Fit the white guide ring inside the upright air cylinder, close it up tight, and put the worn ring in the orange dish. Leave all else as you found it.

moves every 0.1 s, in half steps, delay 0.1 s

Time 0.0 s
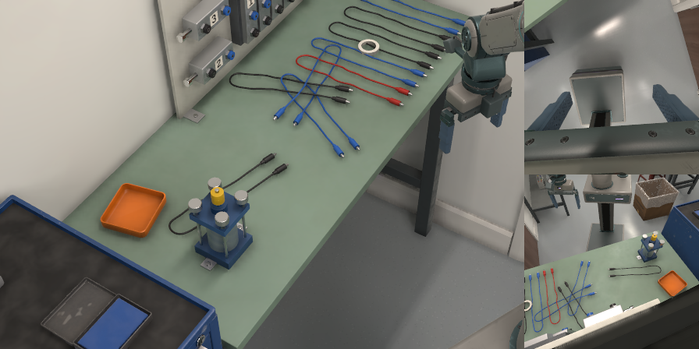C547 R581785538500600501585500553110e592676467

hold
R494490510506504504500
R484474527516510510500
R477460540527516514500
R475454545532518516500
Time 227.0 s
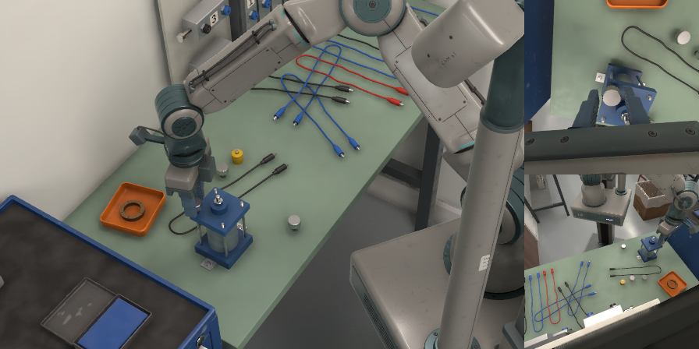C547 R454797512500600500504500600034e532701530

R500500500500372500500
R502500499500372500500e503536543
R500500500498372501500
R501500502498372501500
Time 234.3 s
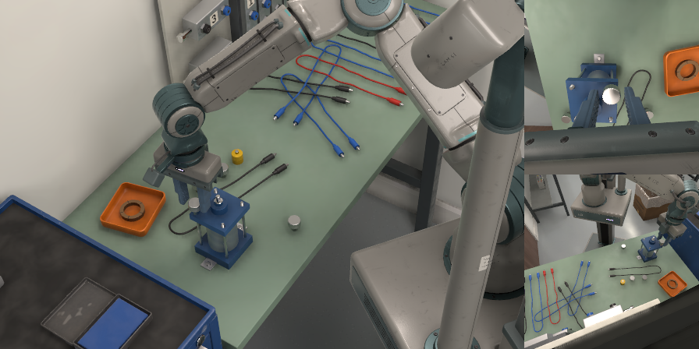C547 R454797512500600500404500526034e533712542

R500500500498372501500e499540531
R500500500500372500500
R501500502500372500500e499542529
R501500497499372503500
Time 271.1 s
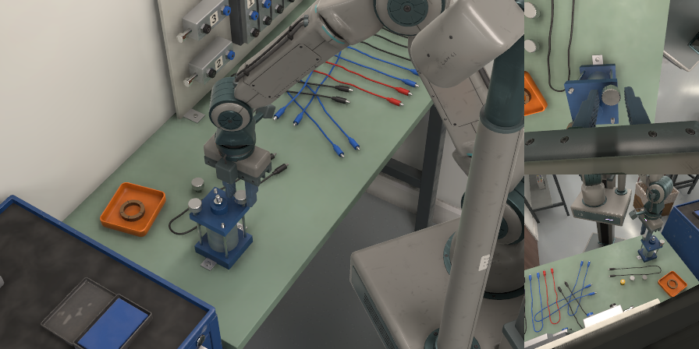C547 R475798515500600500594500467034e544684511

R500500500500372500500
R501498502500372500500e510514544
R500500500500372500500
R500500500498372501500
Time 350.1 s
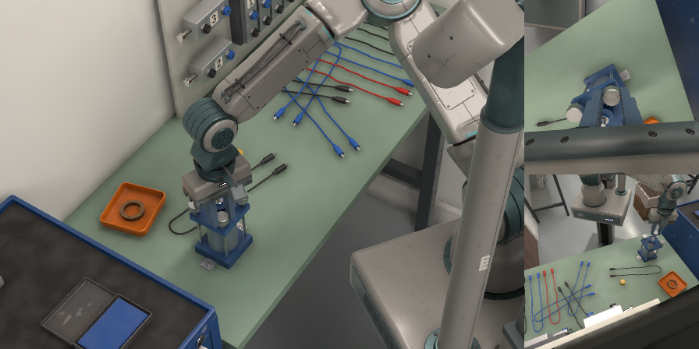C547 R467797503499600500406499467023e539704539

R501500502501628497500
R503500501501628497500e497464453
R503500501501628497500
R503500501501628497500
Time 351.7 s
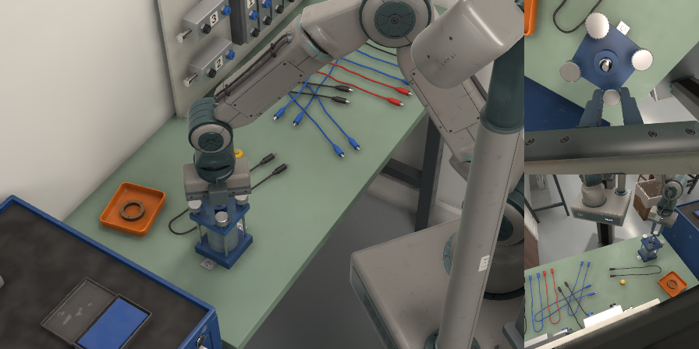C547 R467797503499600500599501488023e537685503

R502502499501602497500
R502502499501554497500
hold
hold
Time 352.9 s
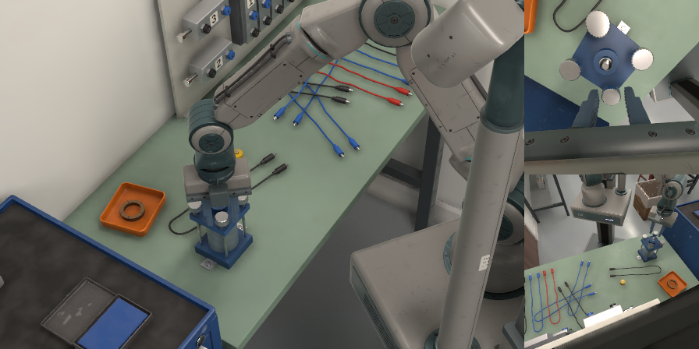C547 R467797503499600500595500532034e537686508

R500500500499382498500
R500500500498382501500e505516544
R500500500498382501500
R500500500498382501500
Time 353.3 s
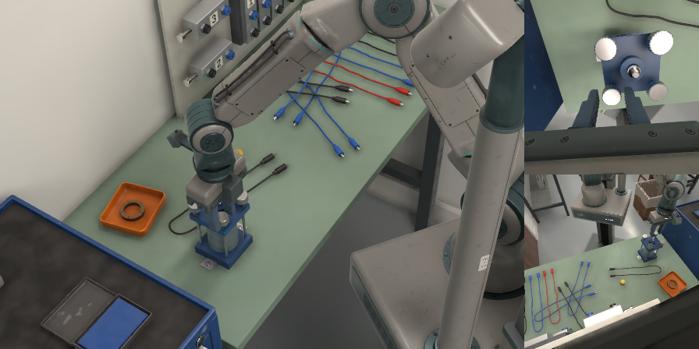C547 R467797503500600500540500592034e538689516

R500500500500382500500
R502500499500382500500e504522547
R503500501500382500500
R500500500498382501500
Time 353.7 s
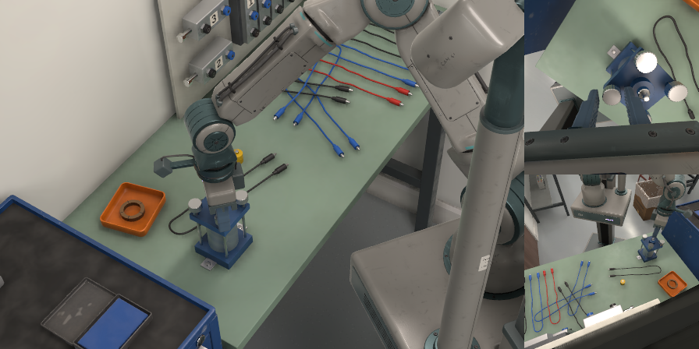C547 R467797503500600500459500591034e539693525

R500500500498382501500
R500500500501382502500
R500500500501382502500e502536546
R500500500500382500500
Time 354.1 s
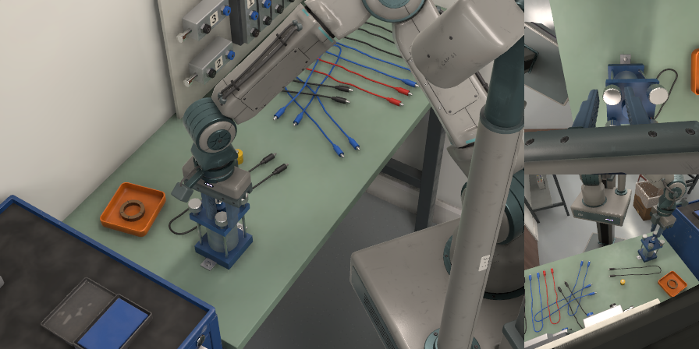C547 R467797503500600500405500532034e539699534

R498500501498390501500
R500500500500428500500
R502500499500470500500
hold
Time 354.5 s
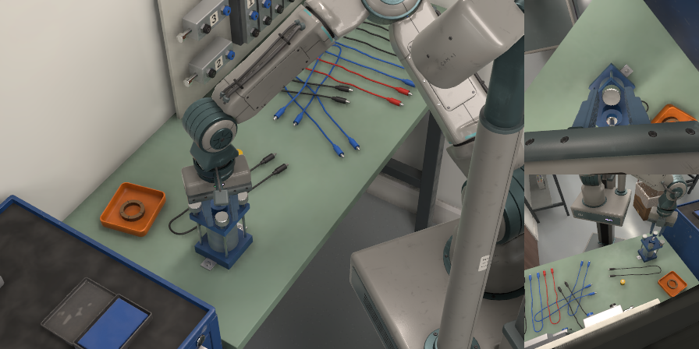C547 R467797503500600500405500470034e539704540

hold
R500500500500548500466
R500500500500592500500
R502500499502616499500e498464459
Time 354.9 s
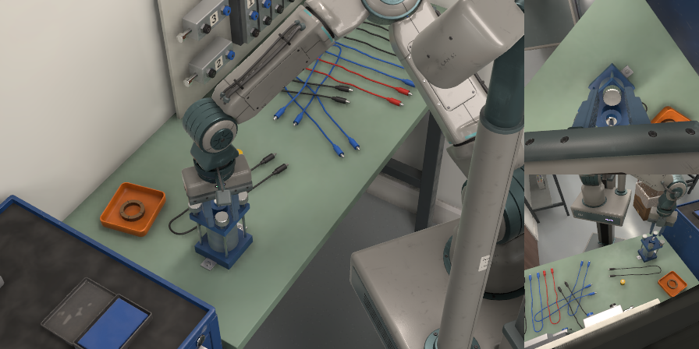C547 R467798503500600500401500489024e539701536

R502500499502618499500
R502500499499620498500
R502500499499620498500
R502500499499618498500
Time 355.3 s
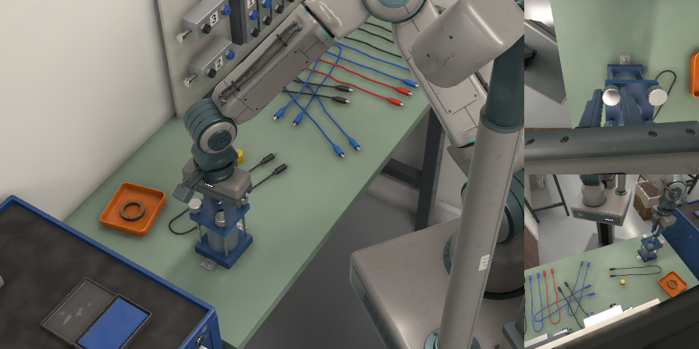C547 R467798503499600500425500566023e539695527

R502500499501618497500e495478458
R502500499501618497500
R502500499499618498500
R502500499500618500500
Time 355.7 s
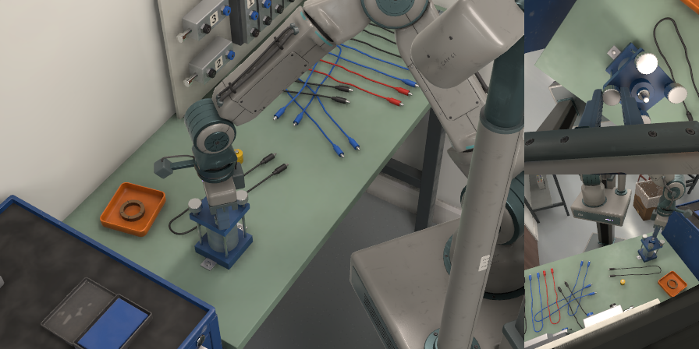C547 R467798503500600500497500600023e538690518

R502500499499618498500
R502500499499618498500
R502500499501618497500e495490467
R502500499501620497500
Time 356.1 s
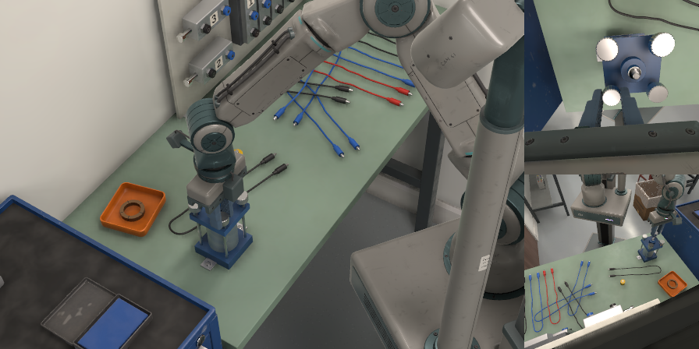C547 R467798503500600500571501570023e538687510

R500500500500476500500
hold
hold
hold
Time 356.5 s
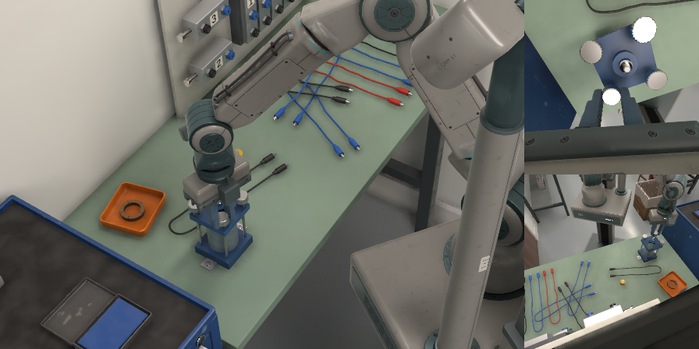C547 R467798503500600500572500570023e537687511

hold
R498500501499544503500
R498498501501590502500
R498498501500614500500
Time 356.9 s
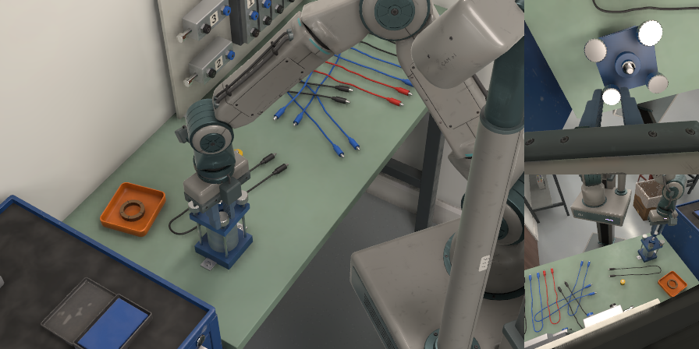C547 R467798503500600500583500556023e537687509

R499498503500608500500
R501498502500572500500
R500498500500534500500
hold
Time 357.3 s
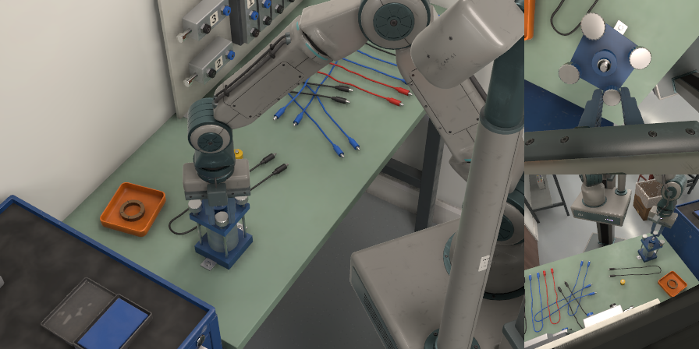C547 R467798503499600500600501502024e537686504

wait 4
R500496500
hold
hold
R500496500500502500518
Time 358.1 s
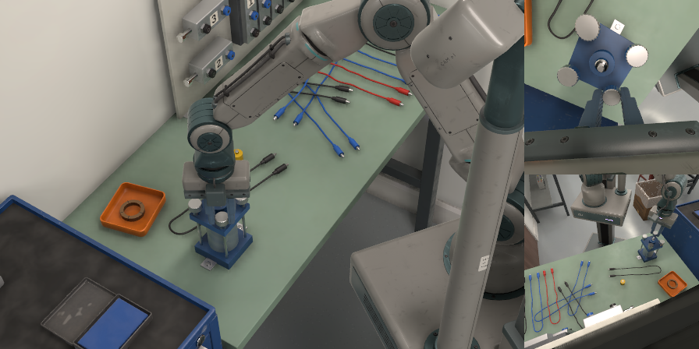C547 R467798503500600499600500498024e537686504

hold
hold
R500500500500500500500
R501488502
R502466504
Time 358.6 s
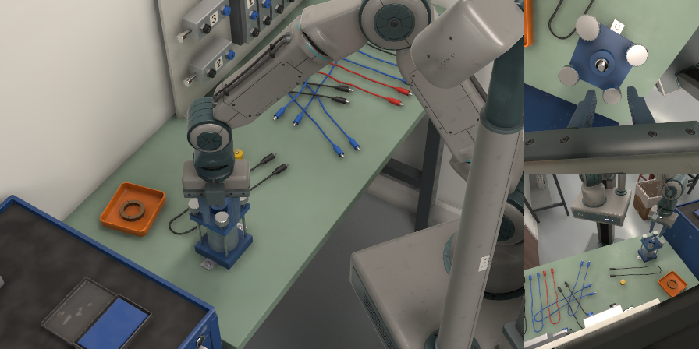C547 R467797503500600500600500498042e537685504

R503452516
R504454540
R504474573
R506496601
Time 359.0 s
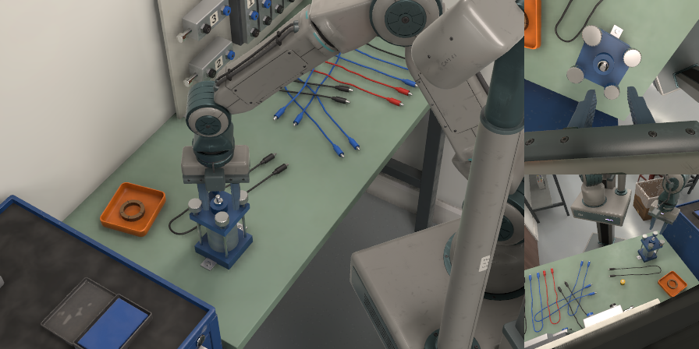C547 R467788508499600500600501498042e542683505

R509518617500496500500
R508532625500490500500
R509544626500486500500
R508552625500484500500
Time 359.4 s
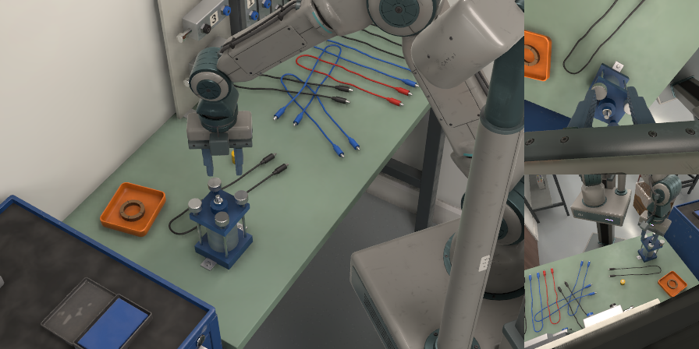C547 R468792532500600499600500502042e540688516

R509556622501482502500e488548577
R507560618501480502500e490554578
R507564612501482502500e489558574
R506568601502486499500e487560566
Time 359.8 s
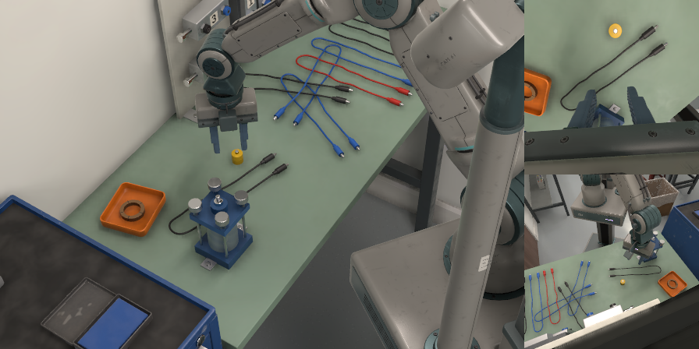C547 R470804557499600499599501515042e538699532

R505564575502490499500e486552551
R505556542
R501538515
R499518503
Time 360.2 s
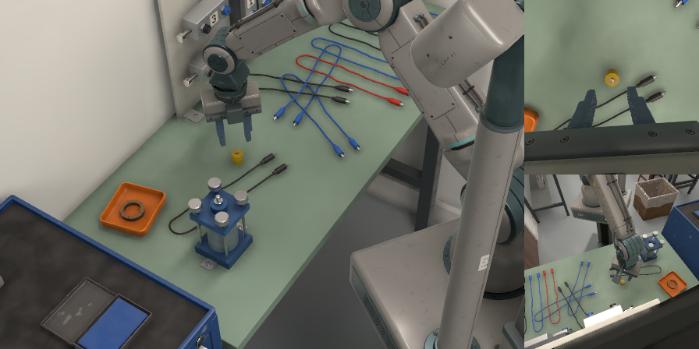C547 R471816570500600499598500521042e535707539

hold
hold
R502522499
R502546499
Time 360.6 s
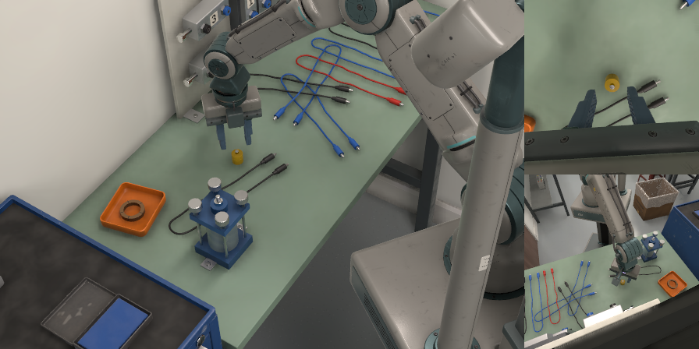C547 R470819570500600500598500521042e534708540

R502558499
R500548500
R500528500
hold
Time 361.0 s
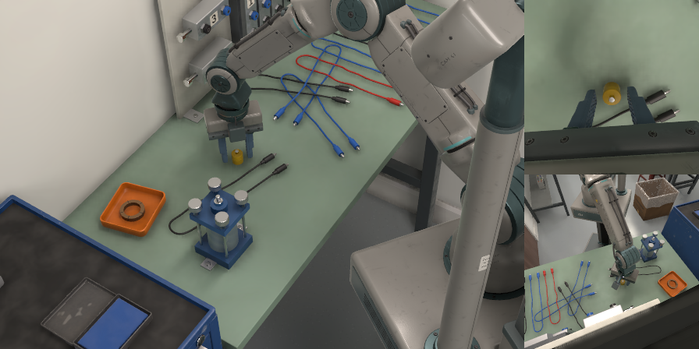C547 R471829570500600500598500521042e531713542

hold
R500500500
hold
hold
hold
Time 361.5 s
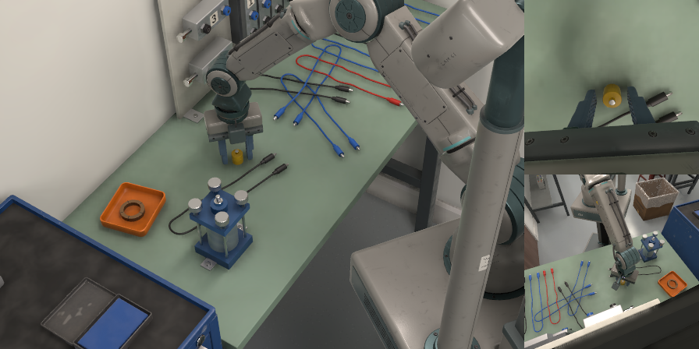C547 R470829570500600500598500521042e531713542

R501500502
hold
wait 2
R500500500500500500460
R500500500500500500460
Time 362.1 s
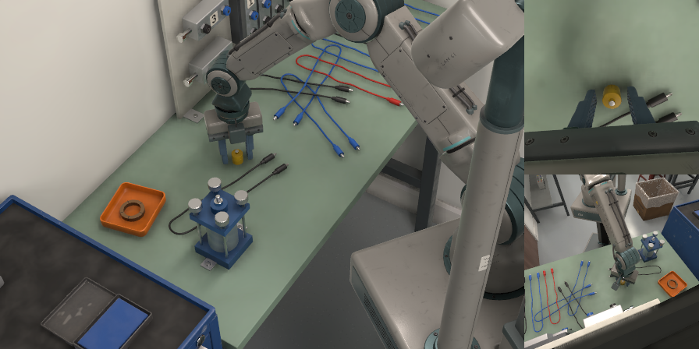C547 R470829570500600500598500521027e531713542

R502500499500500500473
hold
R502496499
R499478494
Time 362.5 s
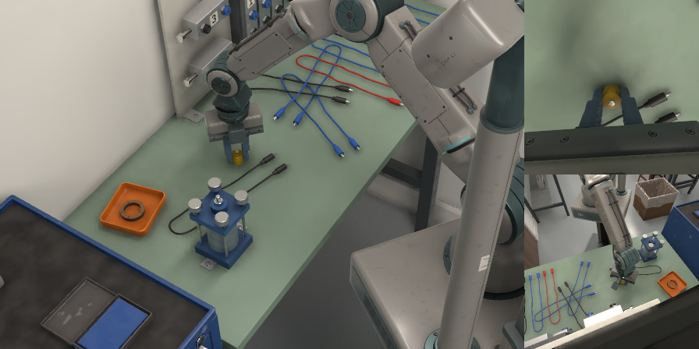C547 R471829570500600500598500521023e531713542

R497456484
R495432461
R492416437
R492410418
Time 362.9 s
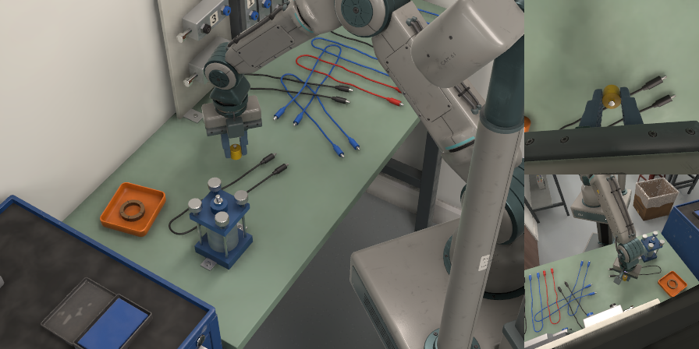C547 R470817563500600500598500521023e534704536

R492410409
R491414407
R490416405
R489420401e524454444
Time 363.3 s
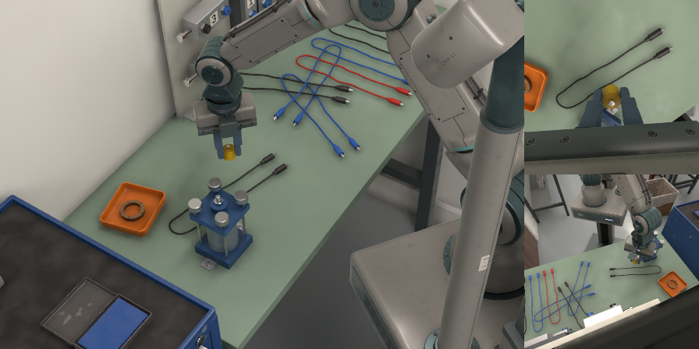C547 R468799544500600500598500521023e538692522

R490424399
R489432397
R489446397
R489472412
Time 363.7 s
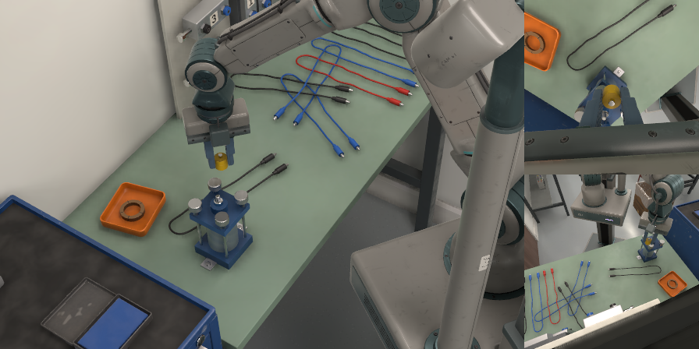C547 R466785524500600500598500521023e542685511

R493498430
R496524460
R498536481
R498530496
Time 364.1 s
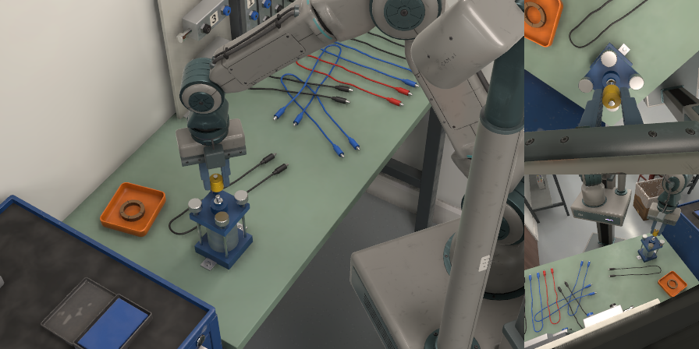C547 R465788514500600500598500521023e540685508

hold
hold
hold
hold
R500510500
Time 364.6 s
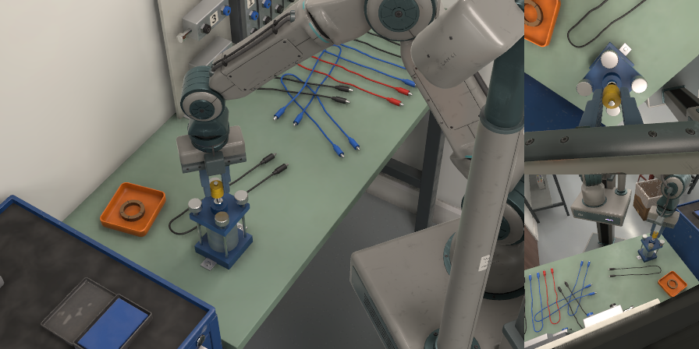C547 R465790514500600500598500521023e540685508

R502520499
R502522499
R501516502
R501518502
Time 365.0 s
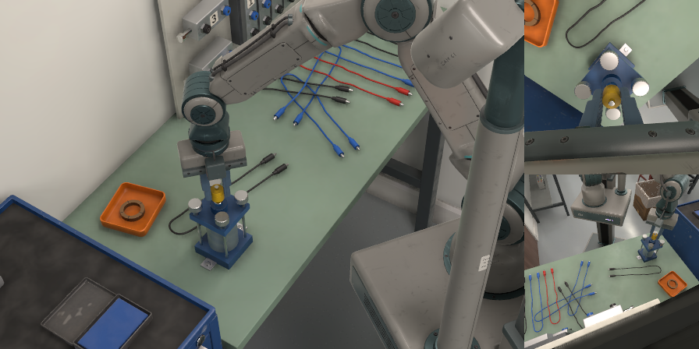C547 R465793513500600500598501521023e538686509

R501520502
R501522502
R501526502
hold
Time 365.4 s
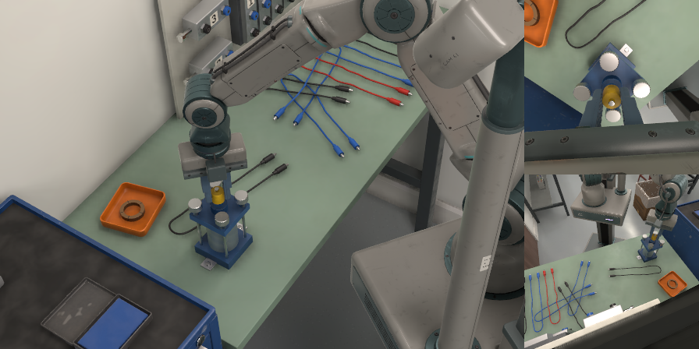C547 R465794513499600500598501521023e538687509

hold
R501510502
R501504502
R501498502
R501492502
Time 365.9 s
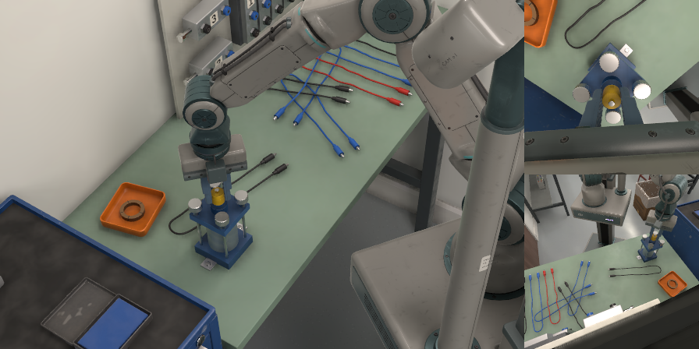C547 R465794513499600500598501521023e538687509

hold
hold
R500492500
hold
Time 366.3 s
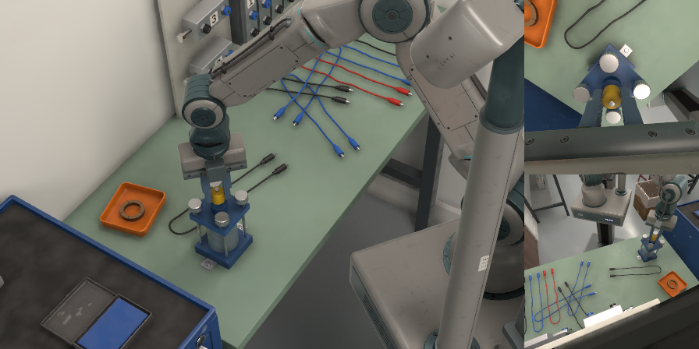C547 R465794514500600500598500521023e538686509

hold
R502502499
R502506499
R500506500
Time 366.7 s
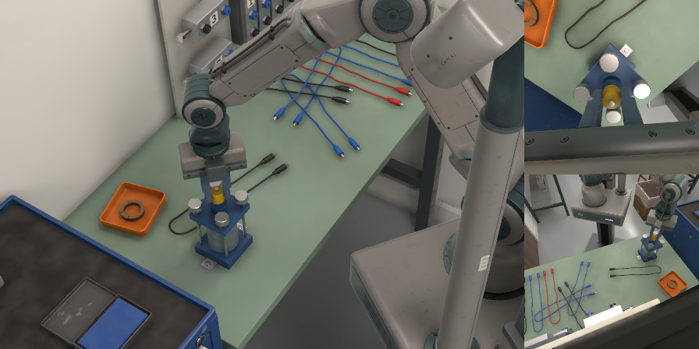C547 R465794514500600500598500521023e538686509

hold
hold
R501502502500500500523
hold
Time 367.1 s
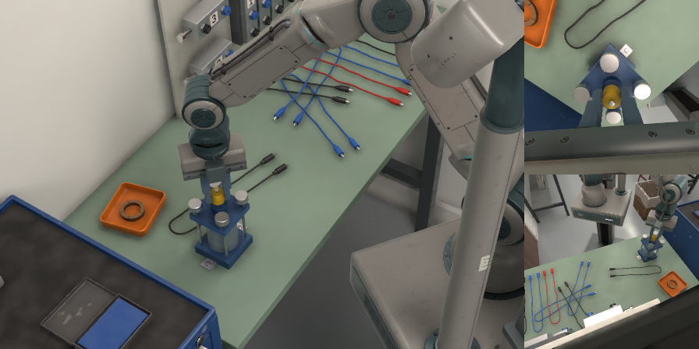C547 R465795514500600500598500521043e537687509

hold
hold
R502486499
R502460499
R503428488
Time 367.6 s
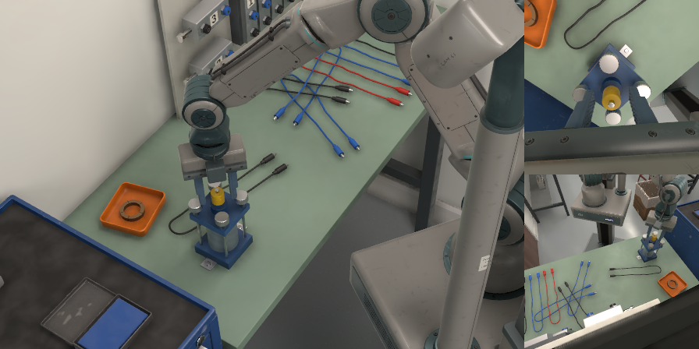C547 R465793514500600500598500521046e539686509

R505404469
R509400445
R515408424
R516428422
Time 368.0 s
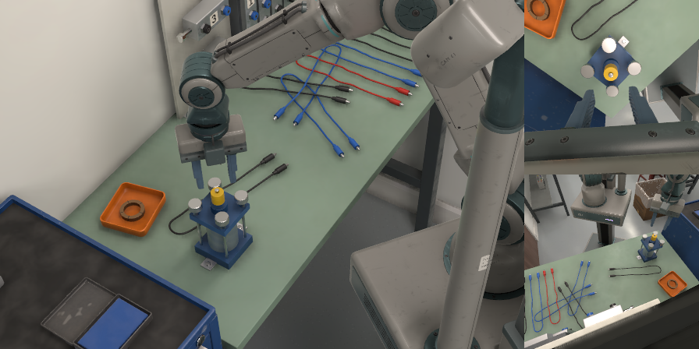C547 R466775506499600500598501521046e548679501

R514450431
R510472455
hold
hold
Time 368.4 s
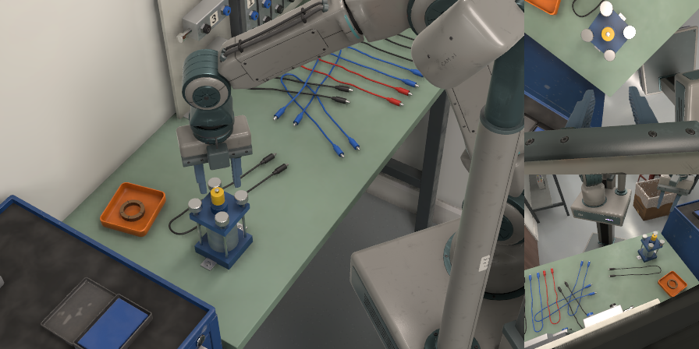C547 R469765494500600500598500521046e552677496

hold
hold
hold
hold
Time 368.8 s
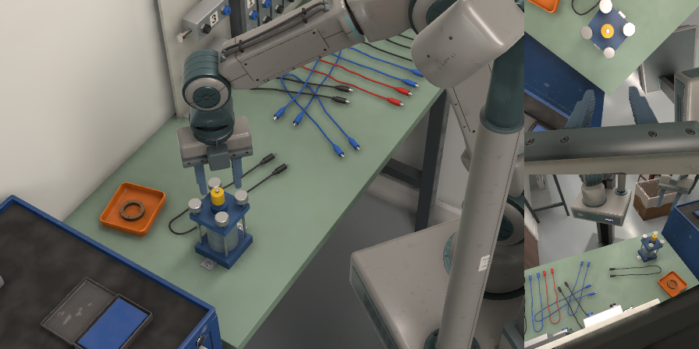C547 R469766494500600500598500521046e552677496

R500500500
hold
hold
hold
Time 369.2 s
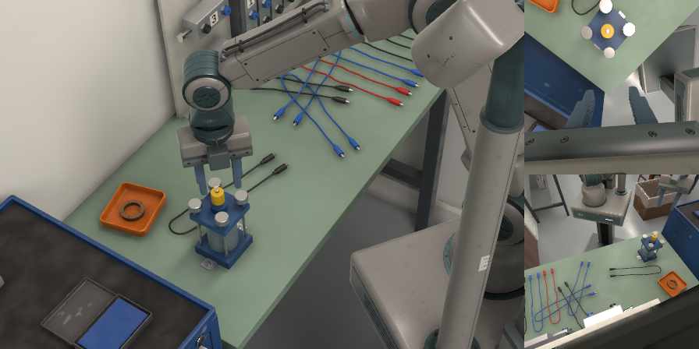C547 R469766494500600500598500521046e552677496

hold
hold
hold
hold
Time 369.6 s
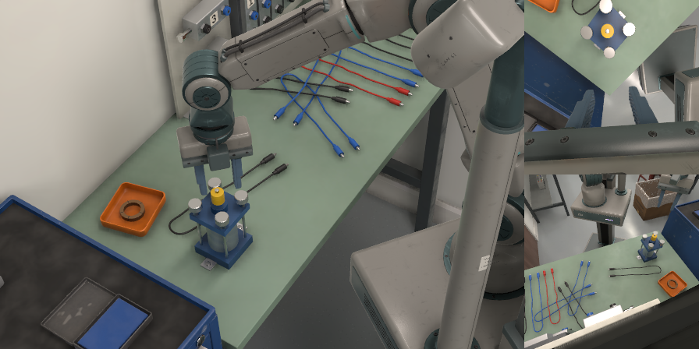C547 R469766494500600500598500521046e552677496

done
